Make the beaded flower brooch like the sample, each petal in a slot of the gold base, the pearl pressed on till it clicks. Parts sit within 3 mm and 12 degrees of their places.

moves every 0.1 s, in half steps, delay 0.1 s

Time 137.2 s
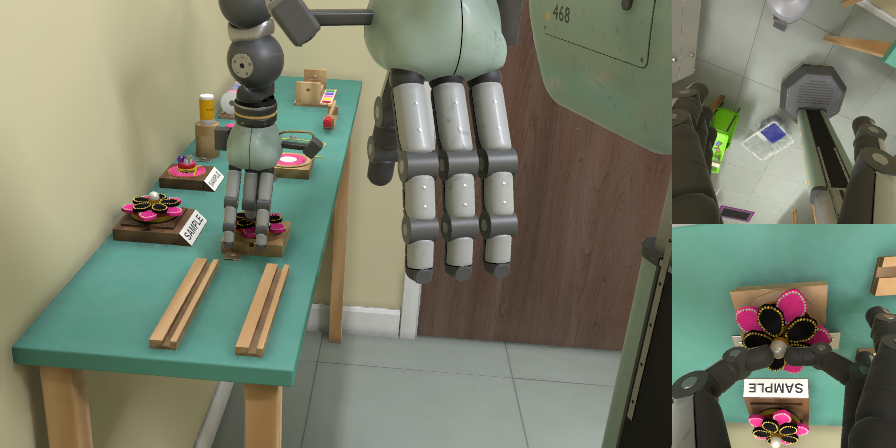C523 R475610513500600507492507401008t500482629i523579645m500507626r477579645e502504566 L515545362500600500476500597126t500576645i523426647m500426647r477426647e578446330

Ri500499500m500475487r500499500
R503522500498500499500m500483494
R502512494t500518491m500493504
R502504494m500494506
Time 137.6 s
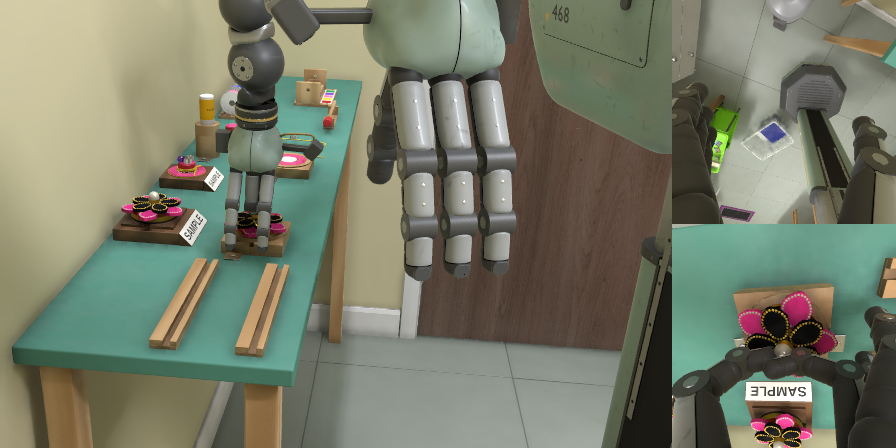C523 R475611514500600507492507401000t500485626i523577645m500492614r477577645e502504566 L514545363500600499476501597126t500576645i523426647m500426647r477426647e578446330

R502498494t500517492i500501500m500495506r500501500
R502492494t500516492i500502499m500496506r500502499
R504492495t500515492i500504499m500497506r500504499
R502494497t500515491i500505498m500498505r500505498
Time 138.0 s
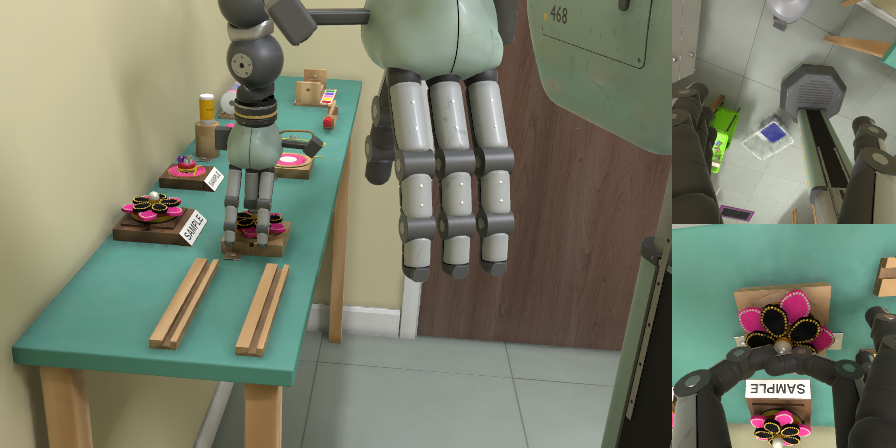C523 R475610514501600507492507401000t500485630i523578645m500493617r477578645e502504567 L514545363500600500476501597126t500576645i523426647m500426647r477426647e578446330

R502494497t500515491i500505498m500497505r500505497
Ri500504498m500497504r500504498
Rt500515490i500503498m500496504r500503498
R503498500i500502498m500496503r500502499
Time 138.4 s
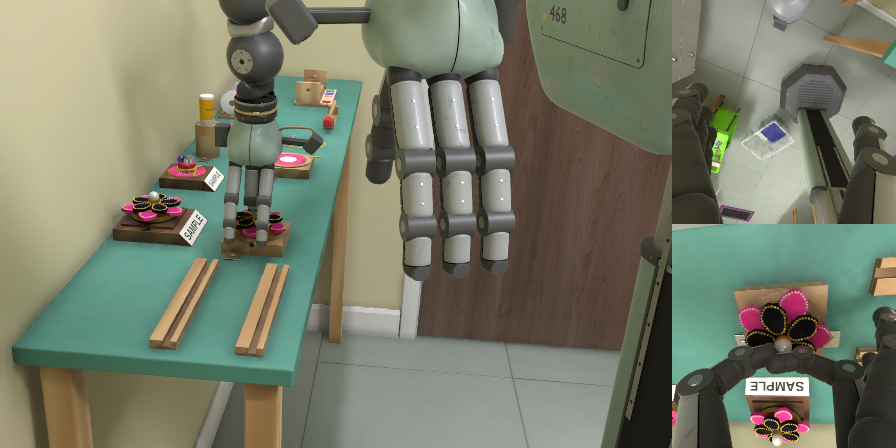C523 R475609514501600507492507401000t500486631i523584642m500493619r477584642e503503567 L514544363500600500476501597126t500576645i523426647m500426647r477426647e579446330

Rr500501499
Rt500515489
R501500498i500501500
Ri500501500
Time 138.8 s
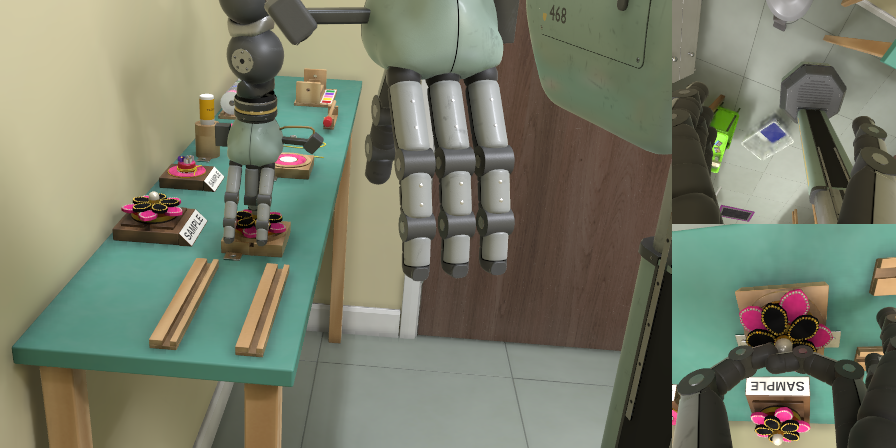C523 R475609514501600507492507401000t500486632i523586641m500493619r477586641e503503567 L514545363500600500476501597126t500576645i523426647m500426647r477426647e579446330

Rt500515490i500498501m500496504r500498501
Rt500512491i500493503m500499505r500494503
R501498498t500508494i500499500m500506508r500500501
Rt500498497i500512493m500518510r500510494
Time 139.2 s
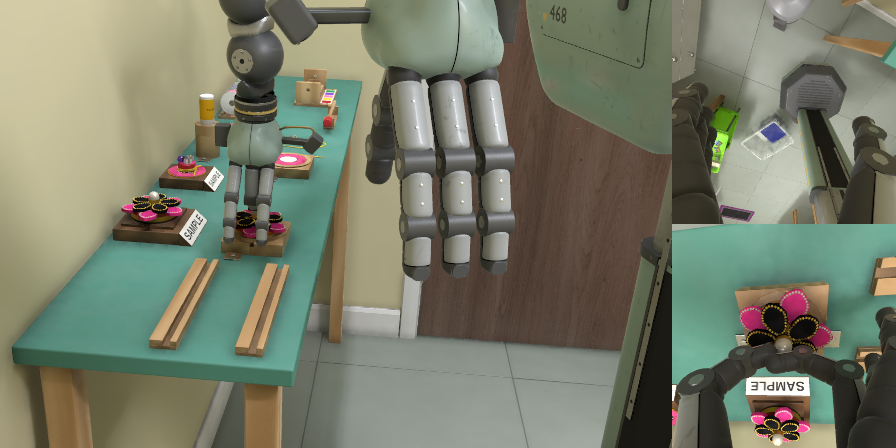C523 R475609514501600507492507401000t500486632i523584642m500493619r477584642e503503567 L514545363500600500476501597126t500576645i523426647m500426647r477426647e579446330

R503496500t500492498i500516490m500527511r500513491
R503494500t500491498i500513491m500526510r500513491
R503494500497500500500t500493499i500510492r500511492
R502496501492500501500i500506495r500507494
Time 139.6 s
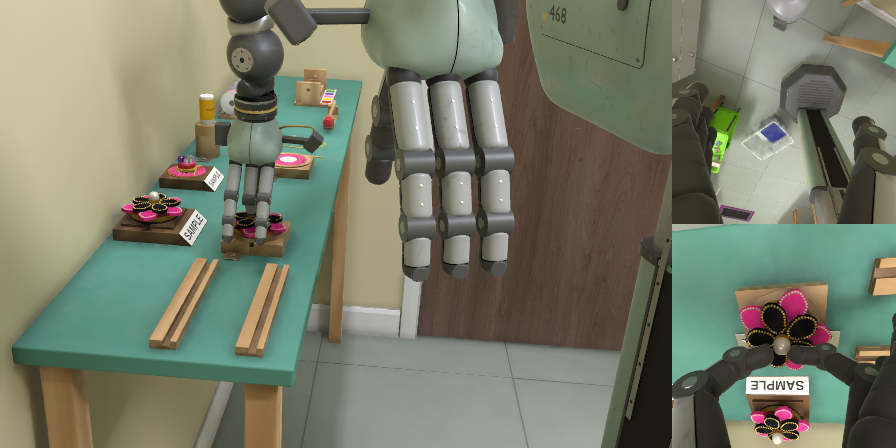C523 R475608514501600507492507401017t500480630i523596634m500515629r477596635e503503567 L514545363500600500476500597126t500576645i523426647m500426647r477426647e579446330

R503496502490500503500
R503496502492500501500r500502498
hold
hold
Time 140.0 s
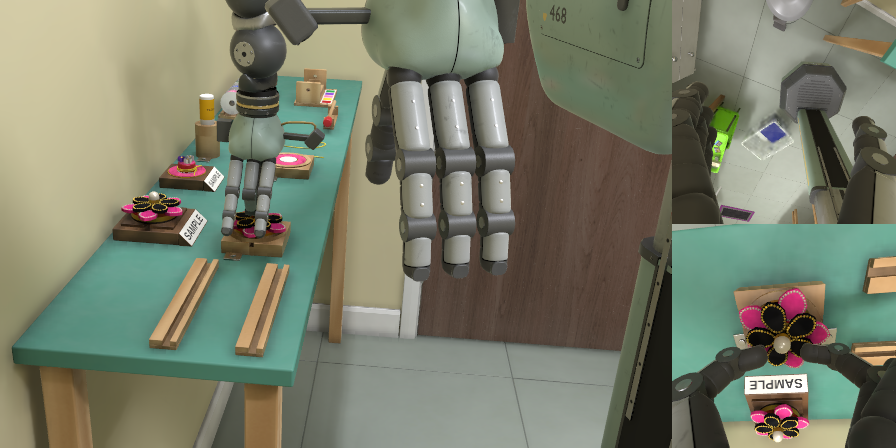C523 R475608514500600501492501400027t500477629i523602629m500521630r477599632e507504571 L514545363500600500476500597126t500576645i523426647m500426647r477426647e579446330

hold
hold
hold
R504498501
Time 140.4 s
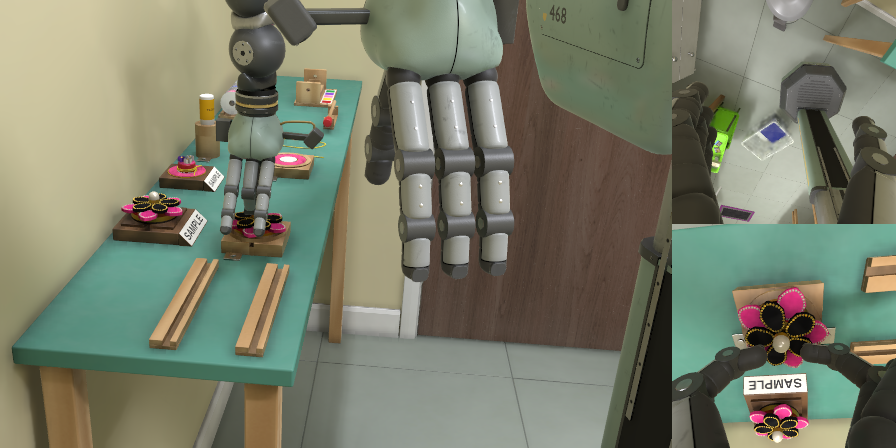C523 R475607514500600500492500400028t500476629i523602629m500522630r477601631e507504571 L514545363500600500476500597126t500576645i523426647m500426647r477426647e579446330

R504500501
hold
hold
R503498500
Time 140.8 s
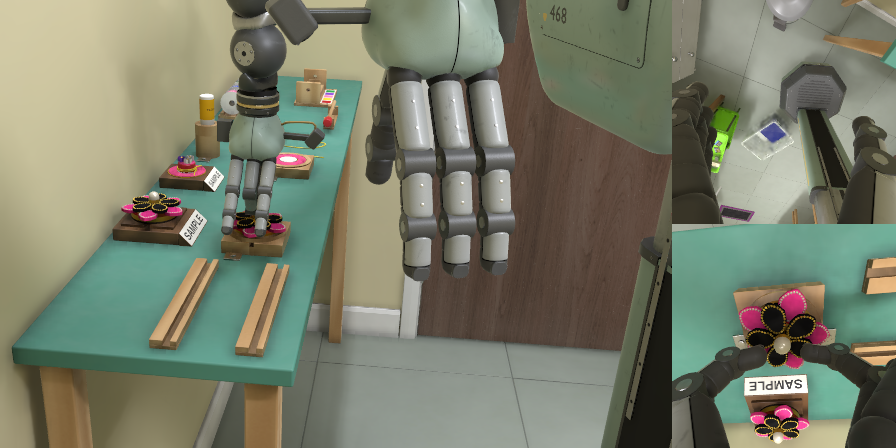C523 R475608514500600500492500400028t500476629i523602629m500522630r477601631e507504571 L514545363500600500476500597126t500576645i523426647m500426647r477426647e579446330

hold
R501502498
R501504498
R501506498
R501504498
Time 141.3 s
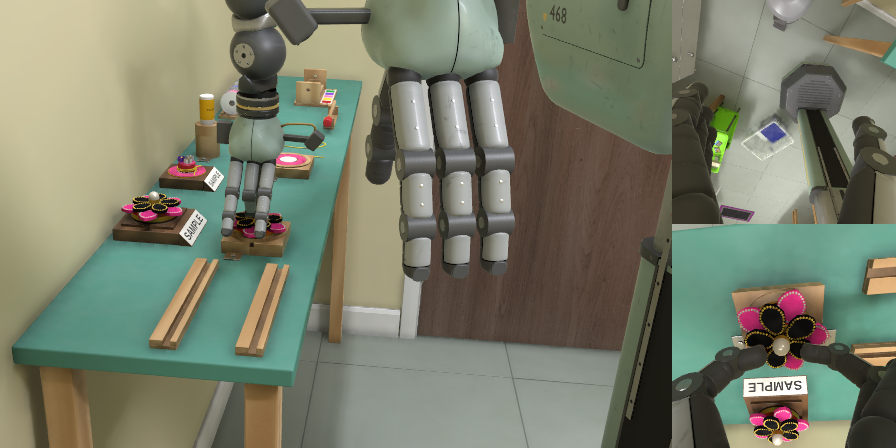C523 R475608514500600500492500400028t500476629i523602629m500522630r477601631e507504571 L514545363500600500476500597126t500576645i523426647m500426647r477426647e579446330

R503502500
R502502501
hold
hold
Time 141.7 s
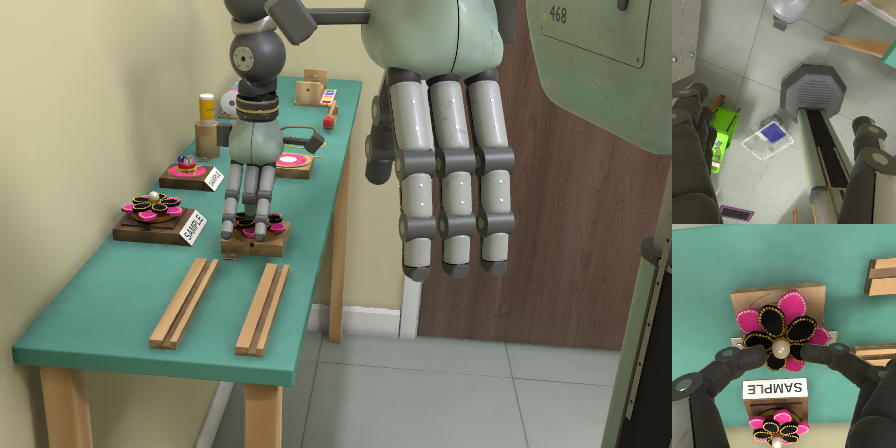C523 R475609514500600500492500400028t500476629i523602629m500522630r477601631e507504571 L514545363500600500476500597126t500576645i523426647m500426647r477426647e579446330

hold
hold
hold
R501496498
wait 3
Rt500504499m500497500r500502498
Rt500506499m500495500
R503498500t500505500
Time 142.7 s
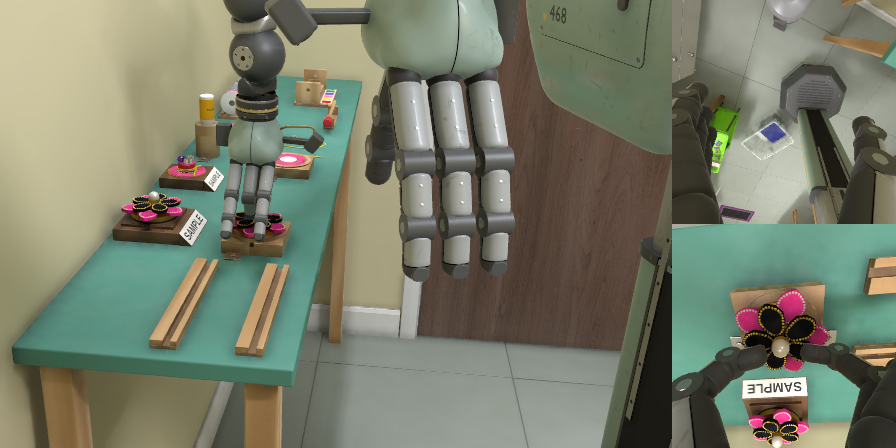C523 R475609514500600500492500400026t500477629i523602629m500521630r477601631e507504571 L514545363500600500476500597126t500576645i523426647m500426647r477426647e579446330

Rt500504500m500495500
Rm500495500
Rt500503500
Rt500503500m500495500
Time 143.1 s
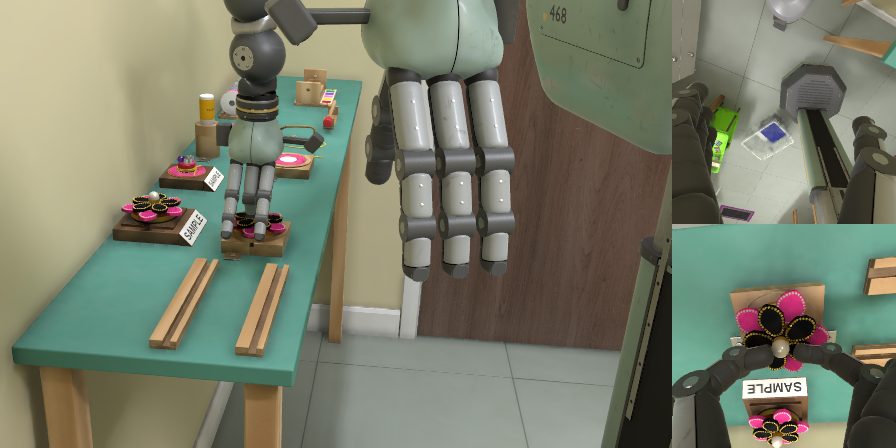C523 R475609514500600500492500400015t500482629i523602629m500515630r477600631e507504571 L514545363500600500476500597126t500576645i523426647m500426647r477426647e579446330

Rt500504500m500495501
Rt500499499m500495500
Rt500498499m500495500
Rt500502499i500499501m500497498r500502498
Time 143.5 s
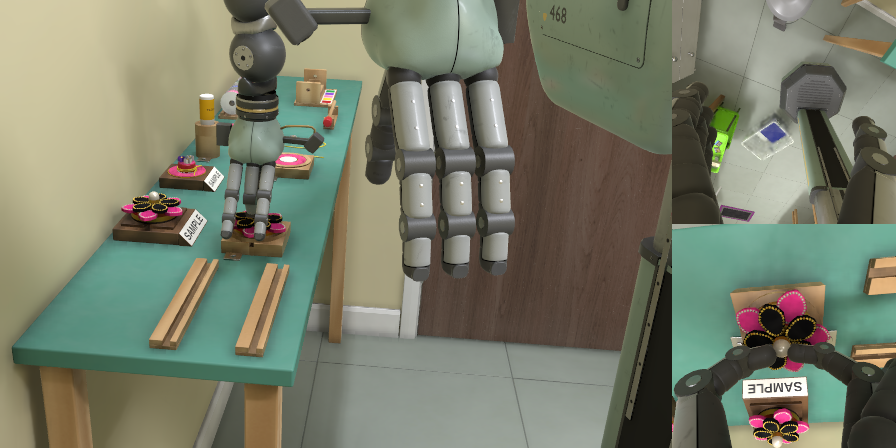C523 R475609514500600500492500400009t500484629i523602629m500510631r477600631e507504571 L514545363500600500476501597126t500576645i523426647m500426647r477426647e579446330

Rt500505498i500496504m500497497r500499500
Ri500495505r500498501
Rt500505498i500494505m500495497r500498501
Rt500505498m500494497r500499500
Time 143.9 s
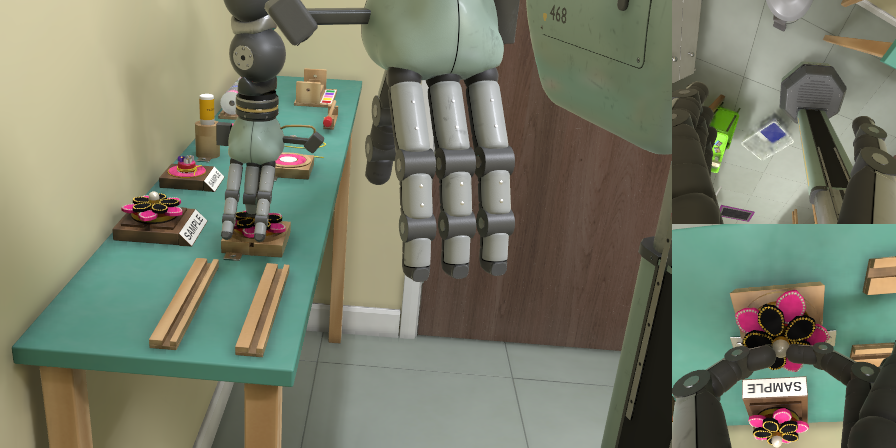C523 R475609514500600500492500400008t500484629i523600632m500510630r477596635e507504571 L514545363500600500476500597126t500576645i523426647m500426647r477426647e579446330

Ri500496503m500493497r500501500
Rt500506497i500495504m500492496r500501500
Ri500494504m500491495r500500499
Rt500507497m500490495r500498501
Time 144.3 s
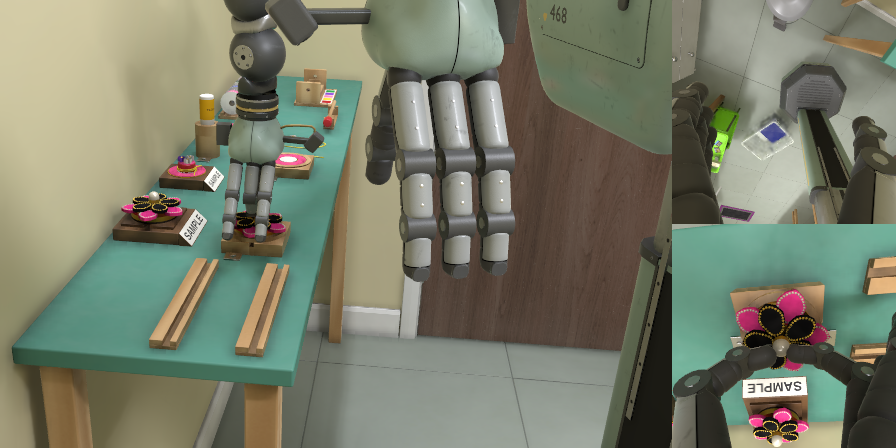C523 R475609514500600500492500400008t500484629i523594636m500510630r477594637e507504571 L514545363500600500476500597126t500576645i523426647m500426647r477426647e579446330

R502498501i500497502r500497502
Ri500495503
R503496500
R503494500t500507496i500495503r500502499
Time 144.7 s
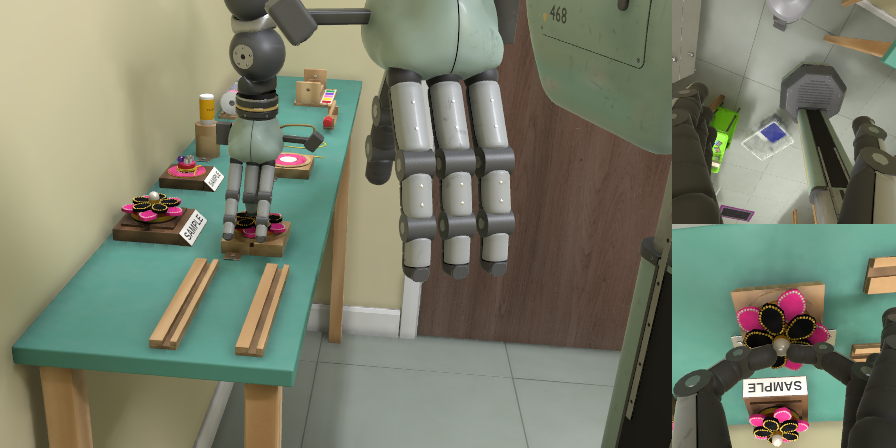C523 R475609514500600500492500400008t500485629i523589640m500510631r477587641e507504571 L514545363500600500476500597126t500576645i523426647m500426647r477426647e579446330

R503494500
Ri500497502m500489494
hold
hold
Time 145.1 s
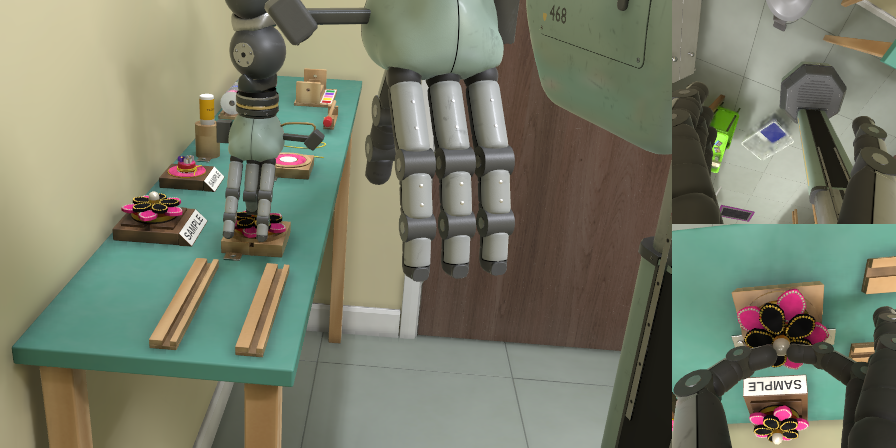C523 R475608514500600500492500400007t500485629i523584643m500510631r477589640e507504571 L514545363500600500476501597126t500576645i523426647m500426647r477426647e579446330

R503494500i500500499
R503490500
R501488498i500500499
R500490500i500496502
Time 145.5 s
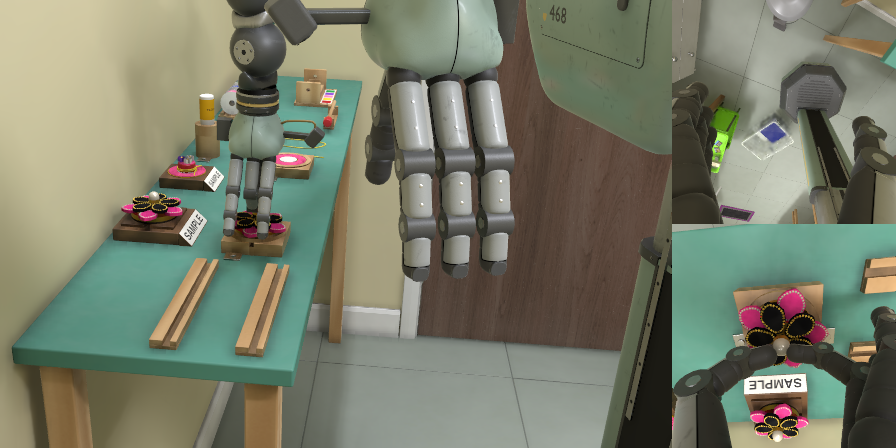C523 R475607514500600500492500400007t500485629i523582643m500510631r477589640e507504571 L514545363500600500476501597126t500576645i523426647m500426647r477426647e579446330

R500492500
R503496500
R503502500
R503506500
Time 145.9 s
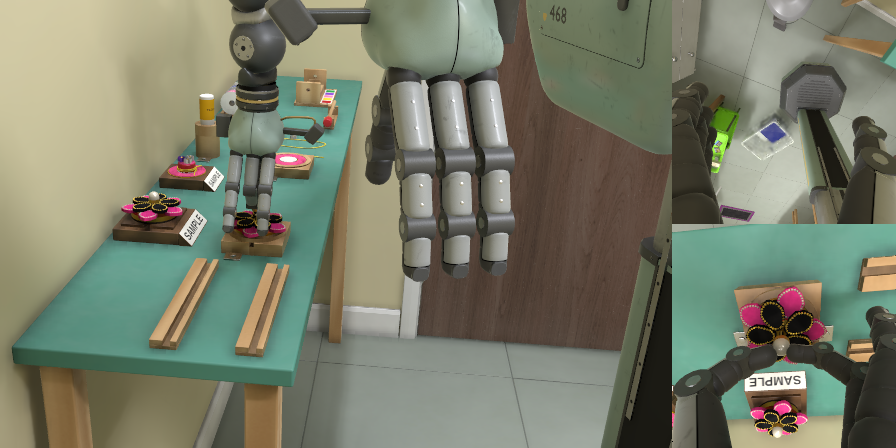C523 R475606514500600500492500400007t500485629i523579645m500510631r477589640e507503571 L514545363500600500476500597126t500576645i523426647m500426647r477426647e579446330

R502506501
R503506500
R503504500
R503504500
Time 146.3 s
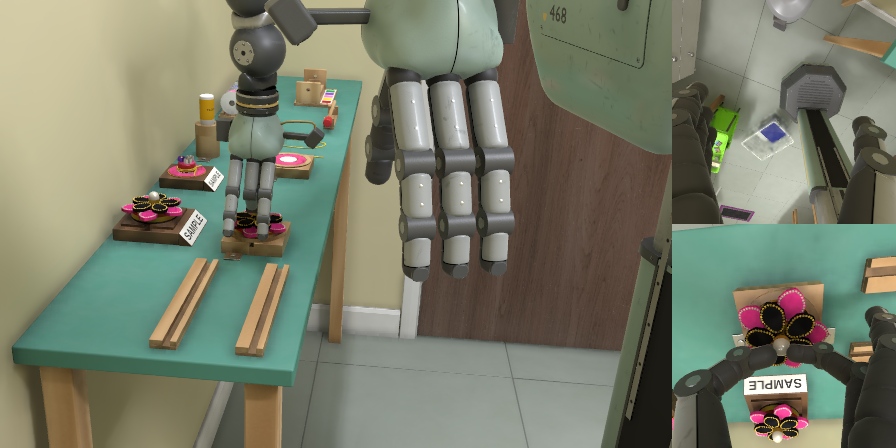C523 R475608514500600500492500400007t500485629i523578645m500510631r477589640e507504571 L514545363500600500476500597126t500576645i523426647m500426647r477426647e579446330

R503504500
R503504500
R500502500
hold
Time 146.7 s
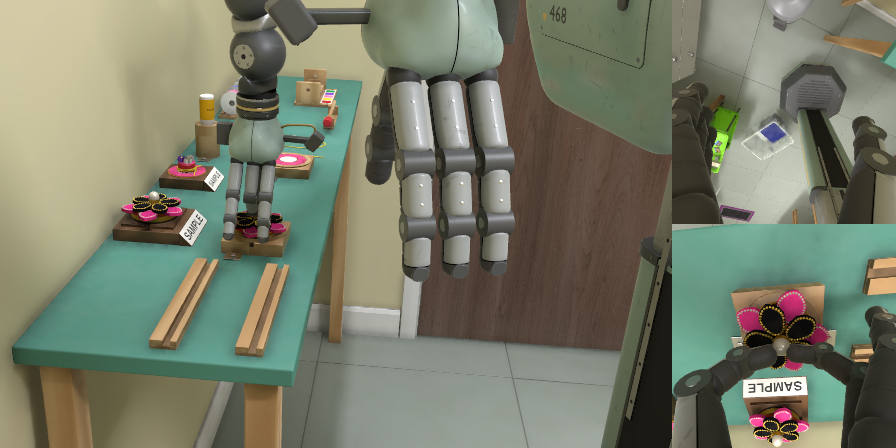C523 R475609514500600500492500400007t500485629i523578645m500510631r477589640e507504571 L514545363500600500476500597126t500576645i523426647m500426647r477426647e579446330

hold
R503502500
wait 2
R503504500t500512493i500503499m500482488r500501499
R503508500503500500500t500517488i500503498m500474479
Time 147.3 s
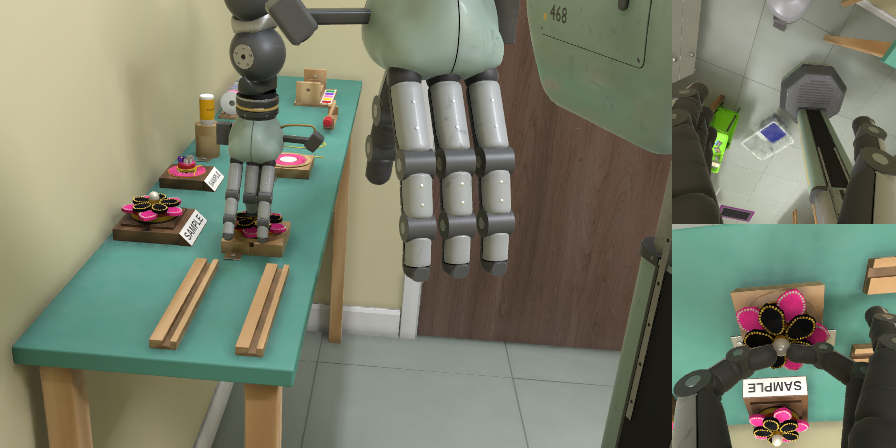C523 R475609514500600500492500400007t500485629i523578645m500510631r477589640e507504571 L514545363500600500476500597126t500576645i523426647m500426647r477426647e579446330

R501514498506500499500t500519487i500501499m500472477
R501518498507500500500i500499500r500497502
R503524500507500500500t500519487i500498501r500495503
R503528500506500499500
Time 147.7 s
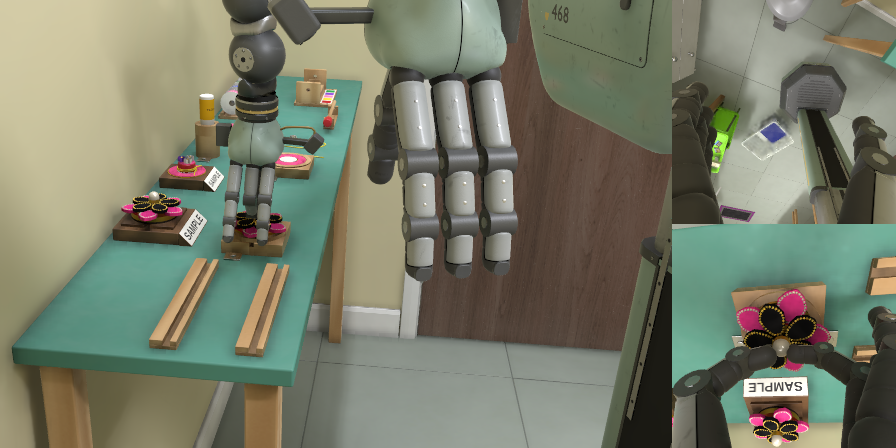C523 R475609514500600504492504400008t500484629i523580644m500510630r477589640e505504569 L515545363500600500476500597126t500576645i523426647m500426647r477426647e578446330

R503530500504500498500m500473481
R502530501502500497500m500474483r500498501
hold
R503528500t500522487i500499500m500476487r500497501
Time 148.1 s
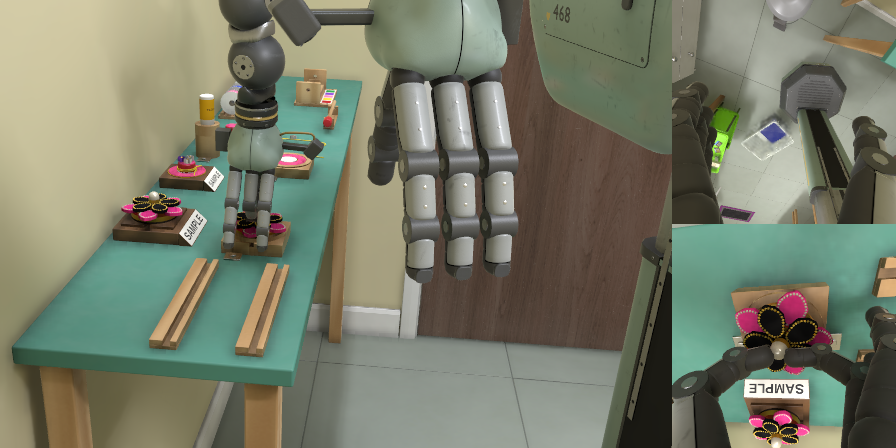C523 R475610514500600508492508401008t500482628i523578645m500508624r477585642e502505566 L515545362500600500476500597126t500576645i523426647m500426647r477426647e578446330

R504526501
Rt500519490m500492503r500497501
Rm500496507r500496502
hold
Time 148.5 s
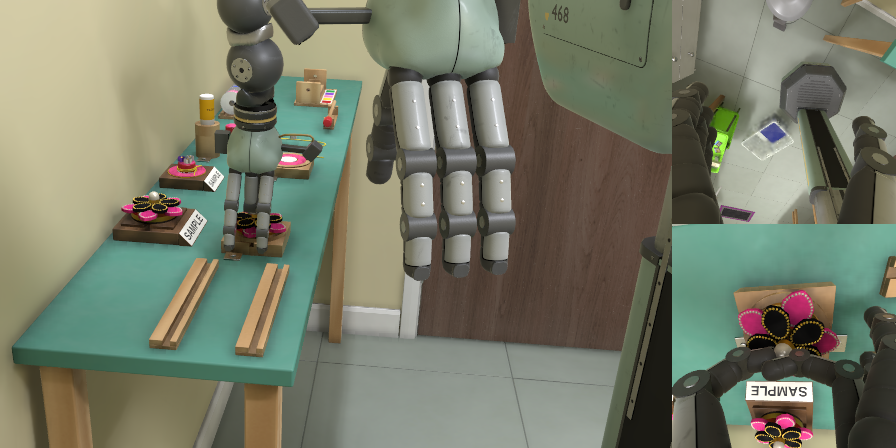C523 R475611515500600508492508401000t500486626i523577645m500491612r477581644e502505566 L514545363500600499476501597126t500576645i523426647m500426647r477426647e578446330

Rr500497501
hold
hold
R505514494t500516492m500499508
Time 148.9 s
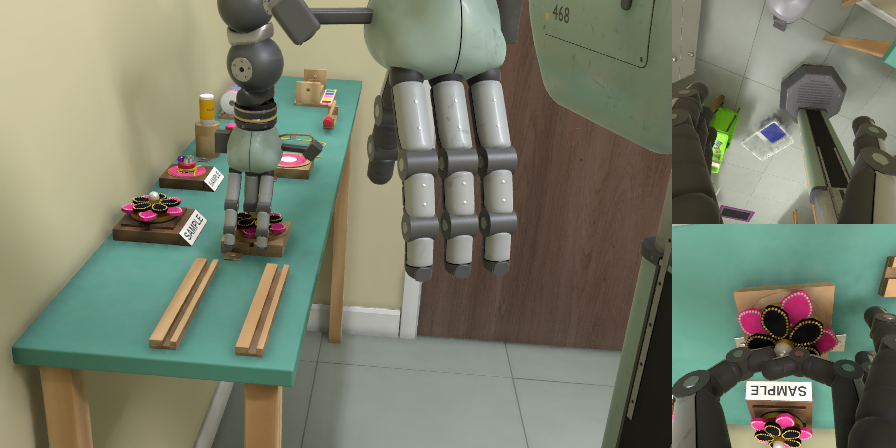C523 R475611514500600508492508401000t500485626i523577645m500491613r477577645e502505566 L515545363500600500476500597126t500576645i523426647m500426647r477426647e578446330

R505506494t500515493m500500509
R503500492m500500509
R503494492t500516492m500498508e497490498
R505494494m500498507
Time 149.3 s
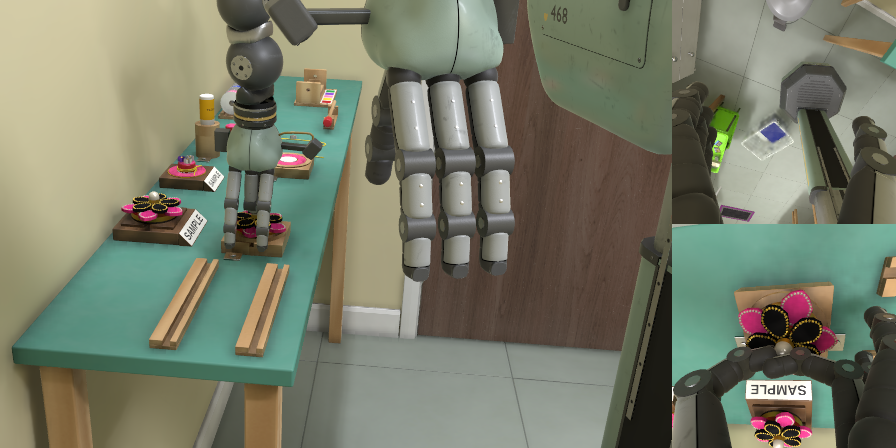C523 R475611514501600508492508401000t500486628i523577645m500492615r477577645e502505566 L514545363500600500476501597126t500576645i523426647m500426647r477426647e578446330

R504494495499500502500t500515492i500501500m500499507r500501500
Rt500516490i500502499m500498505r500502499
Rt500514491i500502499m500499506r500502499
Rt500512493i500504498m500502508r500504498
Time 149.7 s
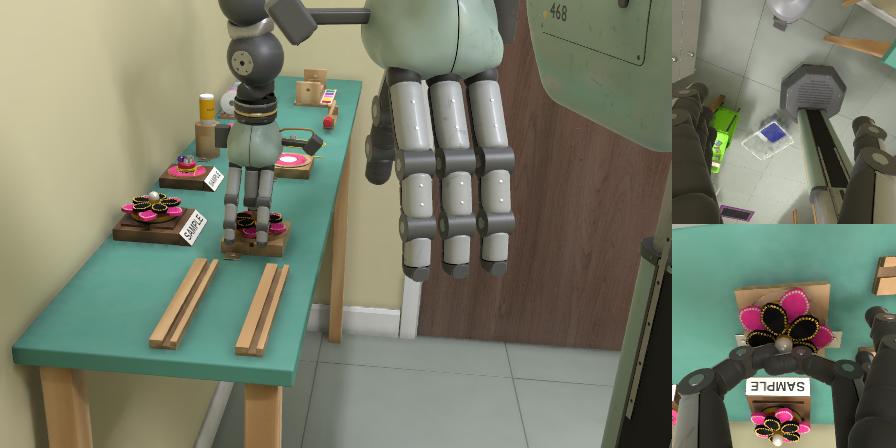C523 R475609514500600507492507401000t500487631i523578645m500492618r477578645e503503567 L514545363500600500476501597126t500576645i523426647m500426647r477426647e578446330

Rt500509494m500505509
R501498498t500506496i500499501m500509511r500499501
Ri500502499r500502499
R503500500i500505497r500505497
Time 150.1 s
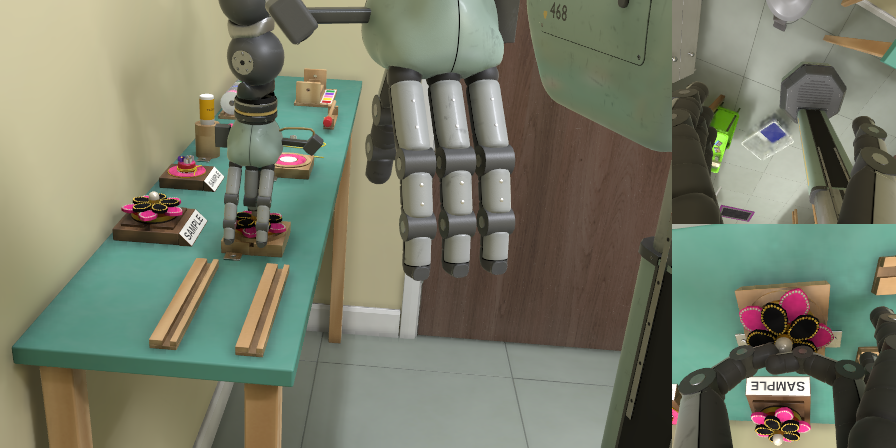C523 R475609514500600507492507401000t500486632i523581643m500493619r477581643e503503567 L514544363500600500476501597126t500576645i523426647m500426647r477426647e578446330

Ri500507496r500507496
Ri500507496r500507496
hold
Rt500503496i500505497m500511511r500505497
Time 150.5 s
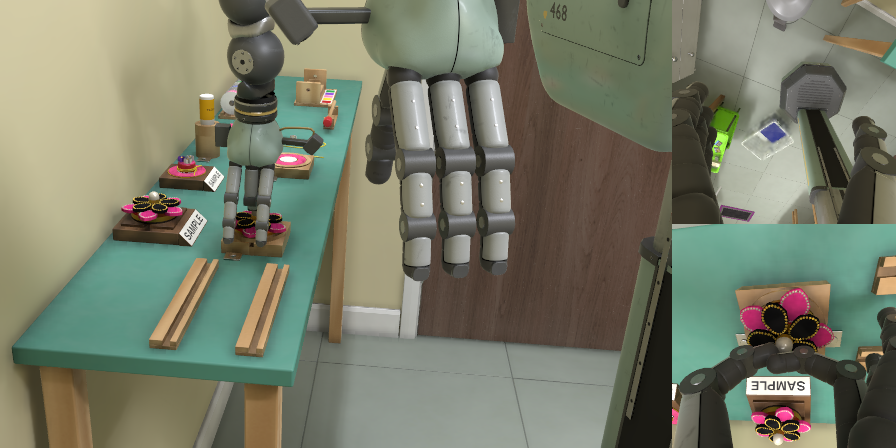C523 R475609514500600507492507401000t500487632i523587640m500494619r477587640e503503567 L514545363500600500476501597126t500576645i523426647m500426647r477426647e578446330

R501498498t500497497i500509494m500519512r500509494
R501496498t500491497i500511492m500526511r500511492
R503496500t500491497i500510493m500525510r500510492
R503496500497500500500i500506495m500516503
